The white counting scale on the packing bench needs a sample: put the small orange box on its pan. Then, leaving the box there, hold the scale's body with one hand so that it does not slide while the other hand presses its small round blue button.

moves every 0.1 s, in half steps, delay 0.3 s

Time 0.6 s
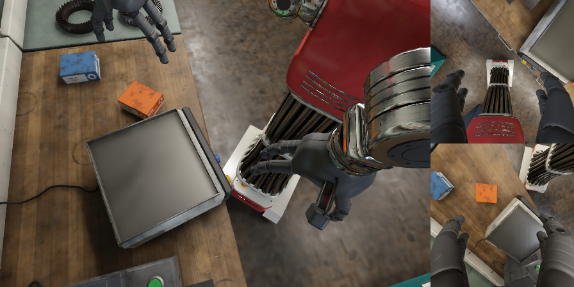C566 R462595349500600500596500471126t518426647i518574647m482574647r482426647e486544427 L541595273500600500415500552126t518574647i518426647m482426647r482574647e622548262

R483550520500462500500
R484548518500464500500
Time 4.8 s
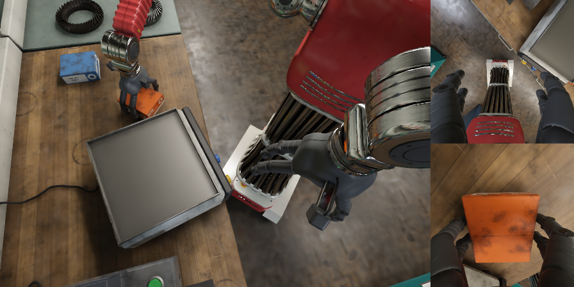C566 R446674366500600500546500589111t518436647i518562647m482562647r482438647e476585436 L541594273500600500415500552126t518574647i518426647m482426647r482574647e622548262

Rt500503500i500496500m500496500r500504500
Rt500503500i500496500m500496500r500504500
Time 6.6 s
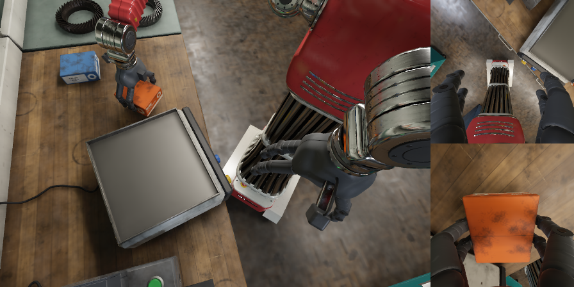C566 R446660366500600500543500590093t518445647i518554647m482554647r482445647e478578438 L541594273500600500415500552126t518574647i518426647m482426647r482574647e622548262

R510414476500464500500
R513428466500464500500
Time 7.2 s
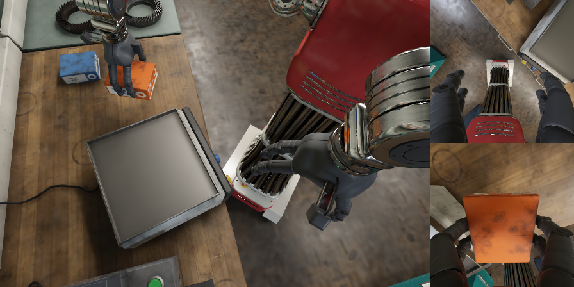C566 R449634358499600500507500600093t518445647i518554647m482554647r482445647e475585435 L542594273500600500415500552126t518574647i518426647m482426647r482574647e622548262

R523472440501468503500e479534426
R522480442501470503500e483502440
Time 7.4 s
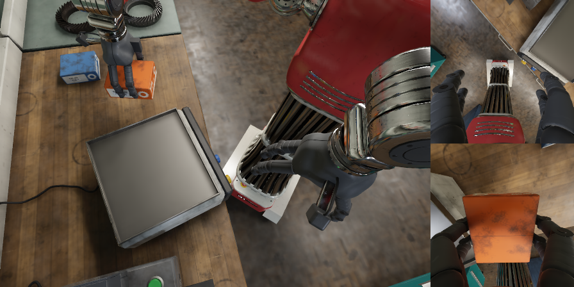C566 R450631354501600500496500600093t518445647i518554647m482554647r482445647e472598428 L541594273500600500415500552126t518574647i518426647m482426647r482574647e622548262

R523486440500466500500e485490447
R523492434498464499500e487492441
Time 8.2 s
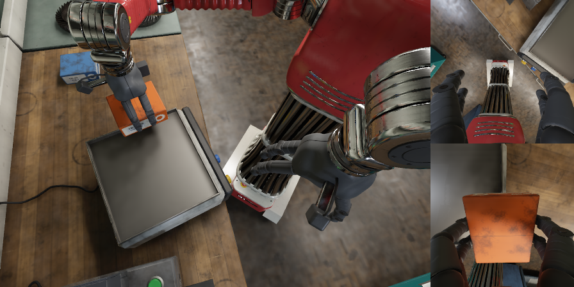C566 R459627325500600501447499585093t518445647i518554647m482554647r482445647e466601400 L541594273500600500415500552126t518574647i518426647m482426647r482574647e622548262

R529498421498464499500e502470434
R530500421498466499500e505470437
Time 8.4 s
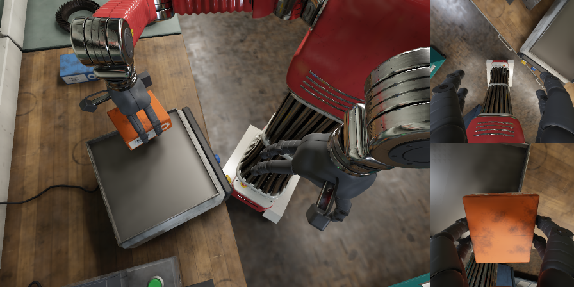C566 R462628317500600501436500577093t518445647i518554647m482554647r482445647e466600392 L541595273500600500415500552126t518574647i518426647m482426647r482574647e622548262

R525498432497472501500e506474445
R520496448499478502500e507476458
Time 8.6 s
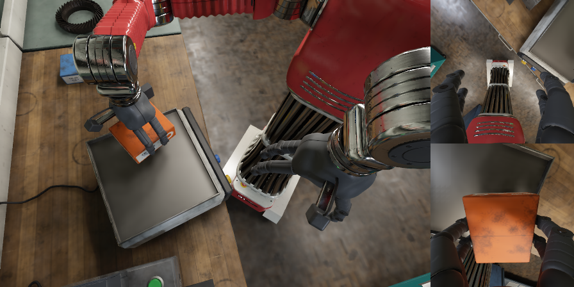C566 R465628309500600501426500567093t518445647i518554647m482554647r482445647e466597385 L541595273500600500415500552126t518574647i518426647m482426647r482574647e622548262

R511496472e505484478 L501498503
R505496491498496499500
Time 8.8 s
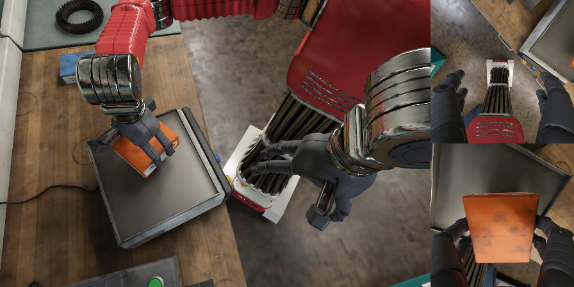C566 R468628301500600500419500559093t518445647i518554647m482554647r482445647e467594379 L541594273500600500415500552126t518574647i518426647m482426647r482574647e622548262

R501496503
hold
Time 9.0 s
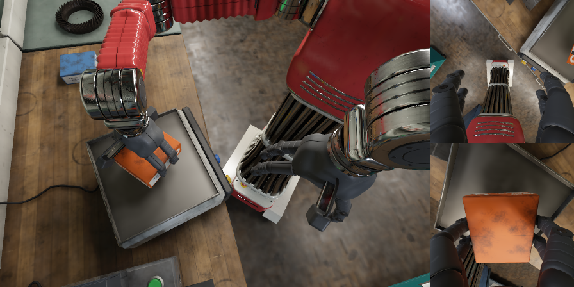C566 R469629297500600501416499555093t518445647i518554647m482554647r482445647e467593377 L541595273500600500415500552126t518574647i518426647m482426647r482574647e622548262

hold
hold
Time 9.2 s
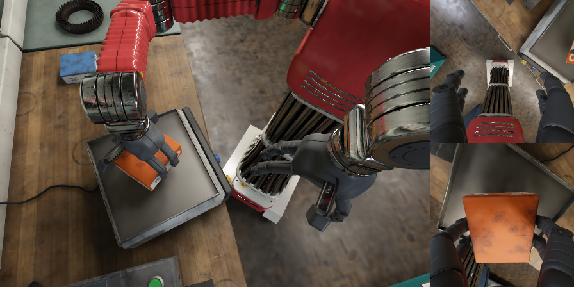C566 R469629297500600500416500554093t518445647i518554647m482554647r482445647e468592376 L541595273500600500415500552126t518574647i518426647m482426647r482574647e622548262

R501512503
R501532503
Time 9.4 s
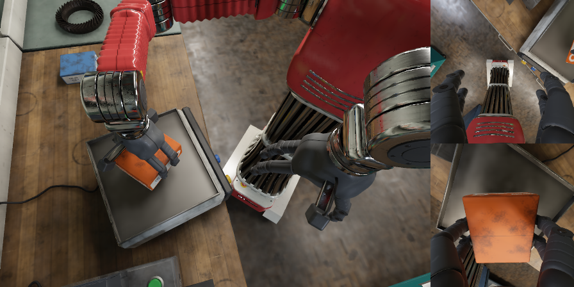C566 R469629297500600500416500555093t518445647i518554647m482554647r482445647e468592376 L541595273500600500415500552126t518574647i518426647m482426647r482574647e622548262

R501542503
R502534501
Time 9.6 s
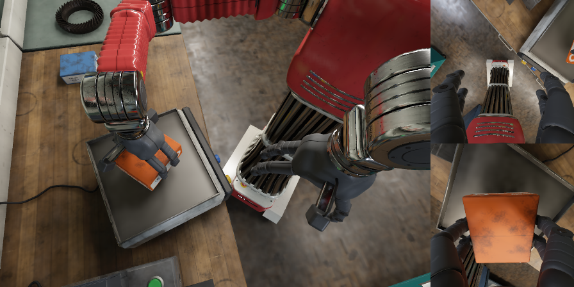C566 R469630297500600500416500555093t518445647i518554647m482554647r482445647e468592376 L541595273500600500415500552126t518574647i518426647m482426647r482574647e622548262

R501526503
R501518503
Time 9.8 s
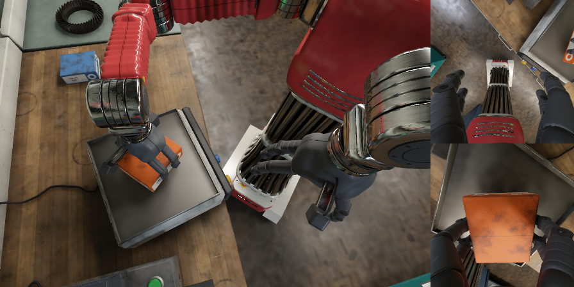C566 R469635297500600500416500555093t518445647i518554647m482554647r482445647e468594377 L541595273500600500415500552126t518574647i518426647m482426647r482574647e622548262

R501508503
hold
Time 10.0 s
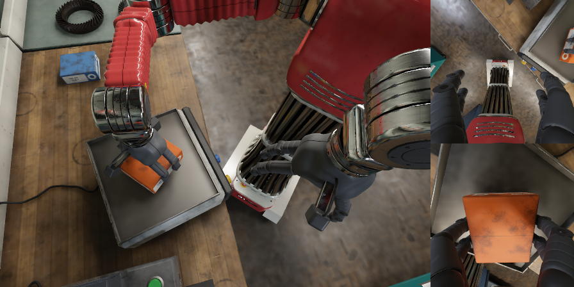C566 R469638297500600500416500555093t518445647i518554647m482554647r482445647e468596377 L541595273500600500415500552126t518574647i518426647m482426647r482574647e622548262

hold
Rt500514500i500478500m500478500r500522500 L496510513497504503500t500498500i500502500m500502500r500498500
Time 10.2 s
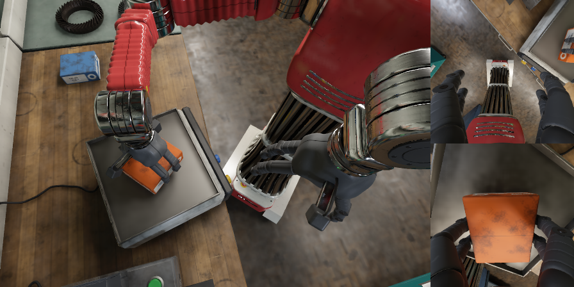C566 R469640297500600500416500555093t518445647i518554647m482554647r482445647e468596378 L541595273500600500415500552126t518574647i518426647m482426647r482574647e622548262

Rt500505501i500493501m500493501r500508501 L490522524494508506500t500495500i500505500m500505500r500495500
R501492503t500499500i500501500m500501500r500499500 L485534535491512510500t500492500i500508500m500508500r500492500
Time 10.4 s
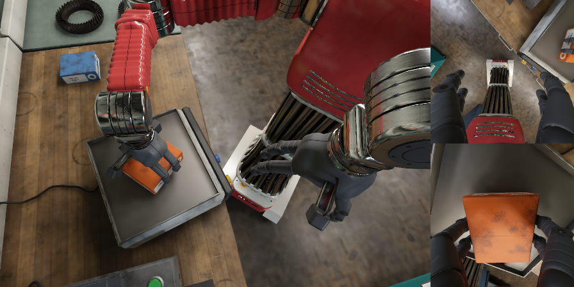C566 R469640297500600500416500555093t518445647i518554647m482554647r482445647e468596378 L541595273500600500415500552126t518574647i518426647m482426647r482574647e622548262

R501486503 L481540540490514512500t500490500i500510500m500510500r500490500
R501468503 L480544544488516513500t500490500i500511500m500511500r500489500
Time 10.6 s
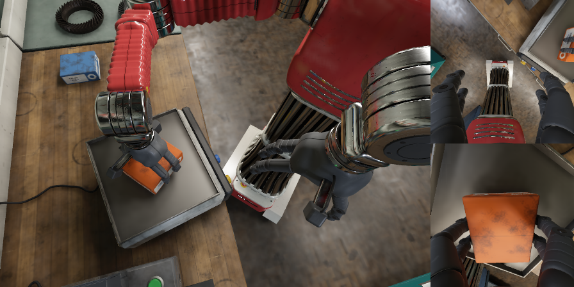C566 R469640297500600500416500555094t518445647i518554647m482554647r482445647e468596378 L540597275498600498416499554126t518572647i518428647m482428647r482572647e622548262

R502446507t500499500i500500501m500500501r500499500 L480546546485518516500t500492500i500511500m500511500r500489500
R507434525t500497500i500502500m500502500r500498500 L480546546485520516500t500494500i500511500m500511500r500489500
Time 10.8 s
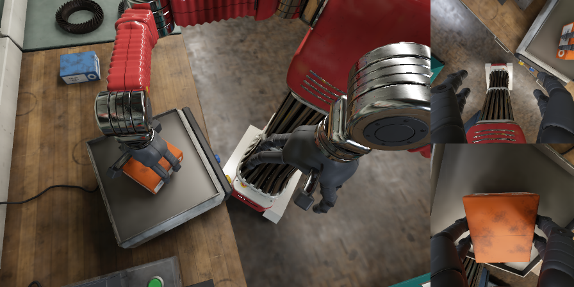C566 R469639297500600500416500555098t518443647i518556647m482556647r482443647e468596378 L538601279494600495419498558115t518566647i518434647m482434647r482566647e621549262

R509436551498502499500t500493500i500506500m500506500r500493500e491462543 L480546544486520517500t500495500i500511500m500511500r500489500
R513466579492506493500t500491500i500509500m500509500r500490500e488476593 L480544544486520517500t500494500i500511500m500511500r500489500
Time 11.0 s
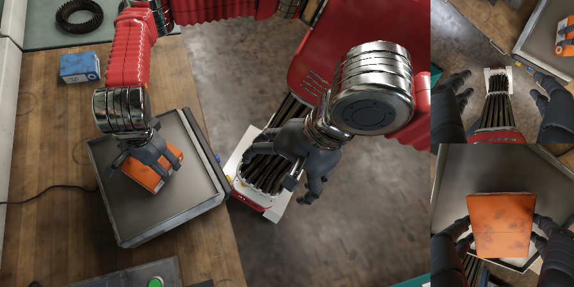C566 R469636297500600500416500555098t518443647i518557647m482556647r482443647e467596377 L536605282490599491422497562105t518561647i518440647m482440647r482560647e620550262

R515498601485512487500t500492500i500510500m500510500r500490500e492496629 L482544545486518517500t500493500i500511500m500511500r500489500
R517524608480514483500r500495500 L482542545485518516500t500492500i500511500m500511500r500489500
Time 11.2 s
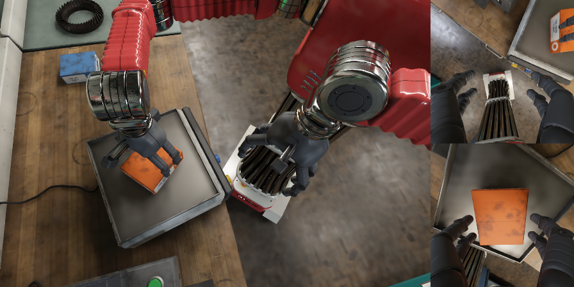C566 R470629300500600499416500555101t518441647i518557647m482557647r482441647e467593378 L534610287483598487427497568095t518557647i518446647m482446647r482554647e619550262

R518540606476516482500 L480546544485520516500t500492500i500505500m500505500r500495500
R517542601474516482500 L478544544486520517500t500491500i500505500m500505500r500495500
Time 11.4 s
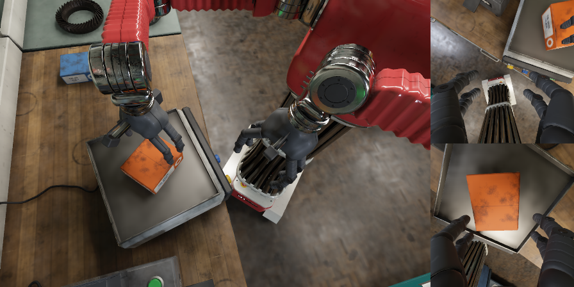C566 R472627311504600494419507558116t518433647i518565647m482565647r482433647e466590394 L531616292474595483433496574082t518552647i518454647m482454647r482546647e617552262

R517546601475518480500 L480548544487518515500t500491500e468508515
R516544599475516480500 L480548546487518515500t500500499i500506499m500506499r500494499e465508519
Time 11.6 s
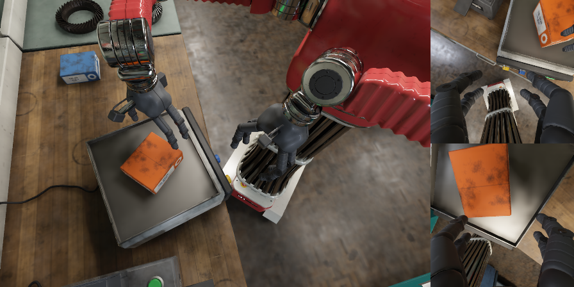C566 R473631322509598485423517561121t518432647i518568647m482568647r482431647e467591411 L528621296468592479439497579072t518547647i518460647m482460647r482540647e614553263

R517546601475516480500 L479550548486518517500t500492499i500518497m500518497r500482497
R516544597478514483500 L480548544490516514500t500498500i500499500m500499500r500501500
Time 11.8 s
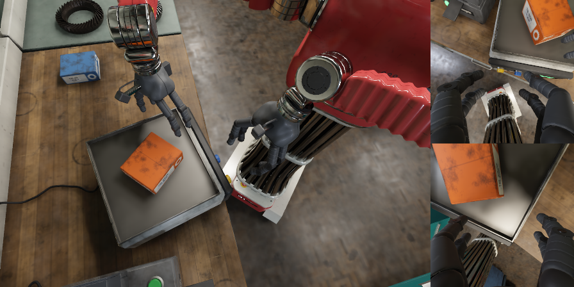C566 R475636332514596475428527564121t518431647i518568647m482568647r482431647e472590428 L526627301461589477444497583064t518542647i518461647m482461647r482539647e611554265

R513540586481514486500 L482540536491512510500i500496501m500496501r500504501
R510532570485512489500 L485532529i500491501m500491501r500509501
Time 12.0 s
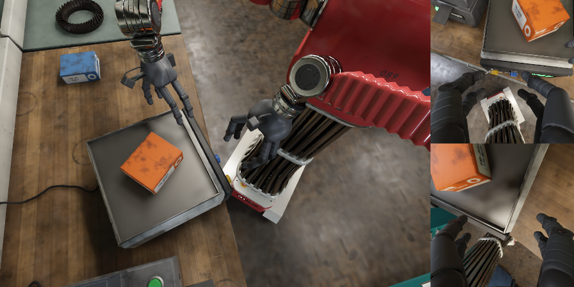C566 R477641343520592465434539565121t518432647i518568647m482568647r482431647e480586444 L523632306455586476450498587058t518541646i518466646m482466646r482534646e607556267

R509524553490508493500 L487524523
R505512531495504496500 L491514514
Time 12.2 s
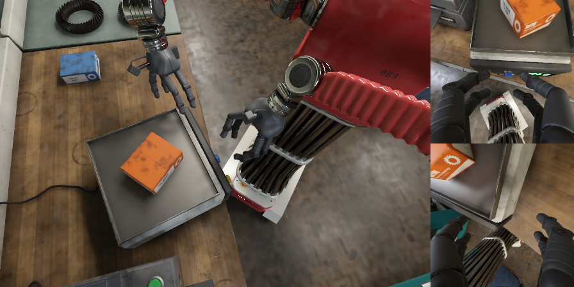C566 R479646352522588458440546565121t518432647i518568647m482568647r482431647e489582455 L521637310451583475454500589056t518538647i518466646m482466646r482534646e603558269

hold
R500498500
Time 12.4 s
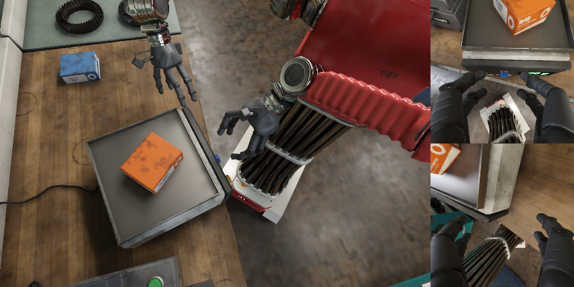C566 R480648358523585453444551565121t518432647i518568647m482568647r482431647e495580460 L520640312450583475455500589059t518538647i518463647m482463647r482537647e600560271

hold
hold
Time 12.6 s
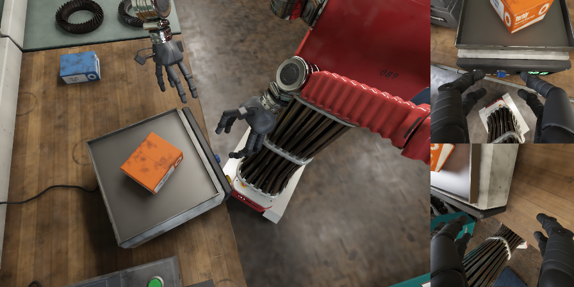C566 R480649359523585452444552565121t518432647i518568647m482568647r482431647e496580461 L519641313450583475455500589060t518538647i518462646m482462646r482538646e599560271

hold
L502496501
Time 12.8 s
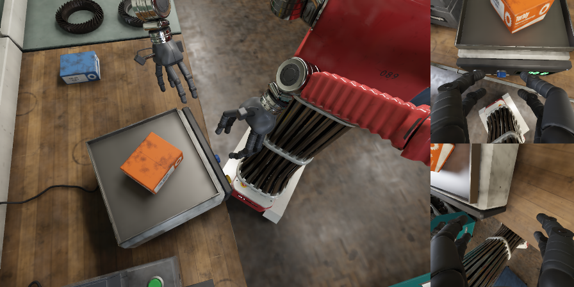C566 R480649359523585453444552565121t518432647i518568647m482568647r482431647e496580461 L519641313450583475455500589060t518538647i518462646m482462646r482538646e599560271

L502494501
hold
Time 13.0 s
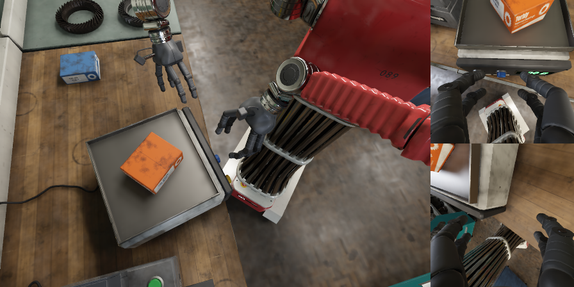C566 R480649359523585453444552565121t518432647i518568647m482568647r482431647e496580461 L519640313450583475455500589060t518538647i518462646m482462646r482538646e600560271

hold
hold
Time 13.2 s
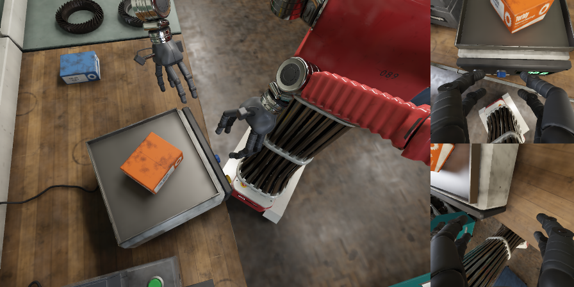C566 R480649359523585453444552565121t518432647i518568647m482568647r482431647e496580461 L519640313450583475455500589060t518538647i518462646m482462646r482538646e600560271

Lt500496501i500501501m500501501r500499501
Lt500480504i500508505m500508505r500492505
Lt500457502i500518508m500518508r500482508
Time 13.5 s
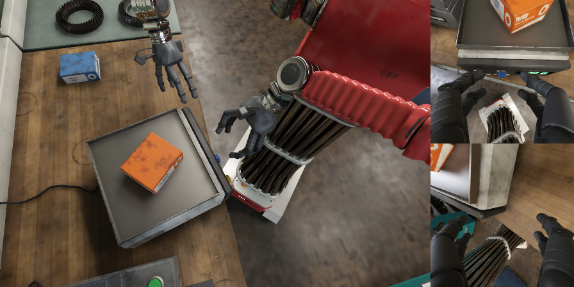C566 R480649359523585453444552565121t518432647i518568647m482568647r482431647e496580461 L519640313450583475455500589060t518538647i518462646m482462646r482538646e600560271

Lt500440492i500525508m500525508r500475508
Lt500440480
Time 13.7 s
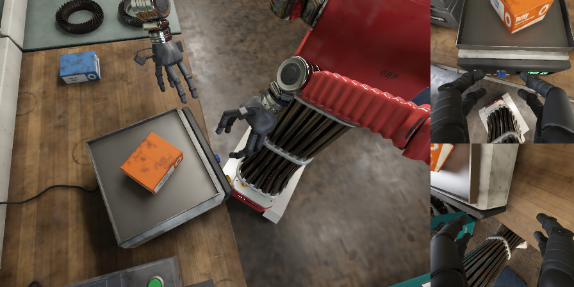C566 R480649359523585453444552565121t518432647i518568647m482568647r482431647e496580461 L519640313450583475455500589054t518533648i518463648m482463648r482537648e600560271

Li500513501m500513501r500487501
Lt500477486i500510499r500494500
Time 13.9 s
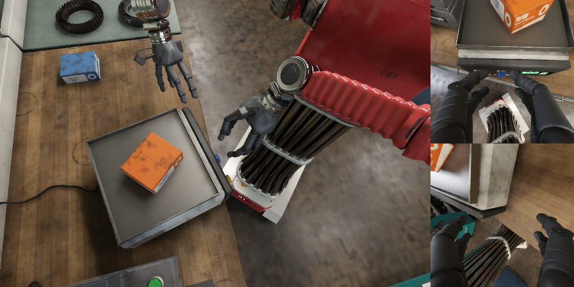C566 R480649359523585453444552565121t518432647i518568647m482568647r482431647e496580461 L519640313450583475455500589009t518499650i518474655m482474655r482526655e600560271

Lt499489492i500510499m500503499r500497499
Lt495495495i500521492m500513491r500492492
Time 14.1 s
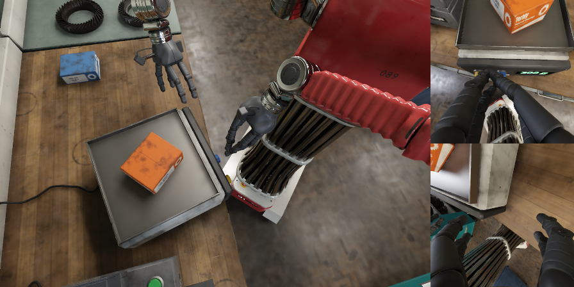C566 R480649359523585453444552565121t518432647i518568647m482568647r482431647e496580461 L519640313450583475455500589000t518479645i518470658m482485656r482515656e600560271

Lt488509500i500526476m500507476r500492477
Lt484520502i500520458m500500459r500497459
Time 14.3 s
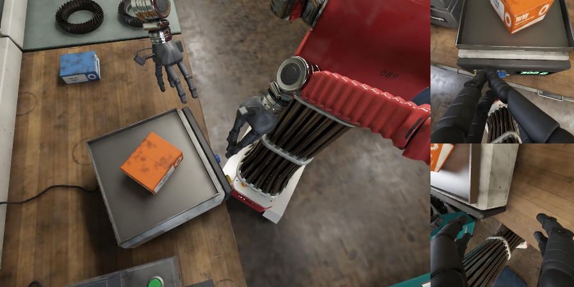C566 R480649359523585453444552565121t518432647i518568647m482568647r482431647e496580461 L519640313450583475455500589000t518477644i518468658m482487656r482513656e600560271

Lt488518501i500513460m500495463r500503459
Lt496511500m500495476r500504475
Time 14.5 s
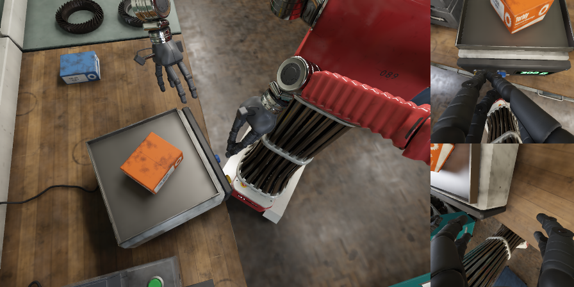C566 R480649359523585453444552565121t518432647i518568647m482568647r482431647e496580461 L519640313450583475455500589000t514481645i518474654m482495649r482507649e600560271

Lt497507500i500497488m500496489
Li500498494m500497495r500503497
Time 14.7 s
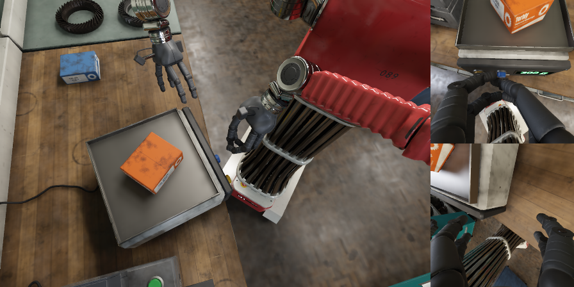C566 R480649359523585453444552565121t518432647i518568647m482568647r482431647e496580461 L519640313450583475455500589000t503495646i518491623m482493620r482506621e600560271

Lt498503501r500502497
R503504497 L502512501i500500497r500501497
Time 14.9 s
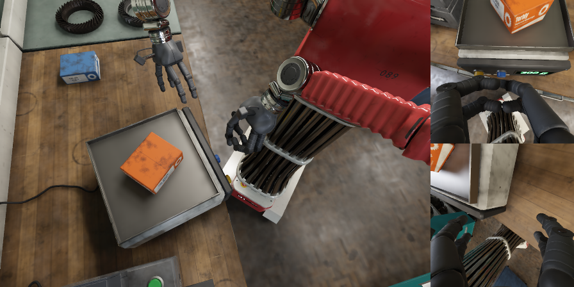C566 R480649359523585453444552565121t518432647i518568647m482568647r482431647e496580461 L519640313450583475455500589000t502498645i518488613m482490612r482510612e600560271

R507514492 L502534501
R509522486 L502558501
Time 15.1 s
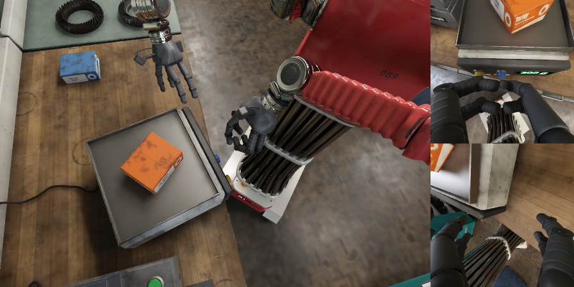C566 R480649359523585453444552565121t518432647i518568647m482568647r482431647e496580461 L519640313450583475455500589000t500501646i518488610m482489608r482511610e600560271

R506526487 L500574500t500499501i500501499
R505528491 L497574497
